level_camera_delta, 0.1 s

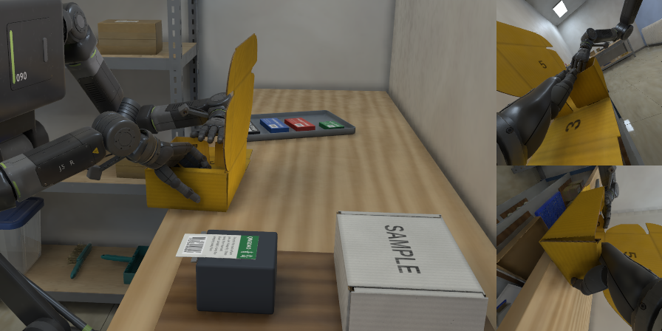R -102 447 1154, 67 74 -7, 16 -5 99, 12, tips 15 31 124, 21 58 124, 4 59 124, -13 58 122, -28 58 110. L -101 468 1416, -12 78 -61, -4 61 79, 28, tips 49 -106 74, 27 -144 97, 4 -153 102, -18 -145 97, -40 -123 85. Base. Camera 1302, 0 32 95, 100 -1 0

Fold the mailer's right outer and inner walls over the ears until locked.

R500505499500499500497t500503499i499498500m500500500r500499500l500500500 L499505500501500502501t500500501i500500500m500500500l498503503
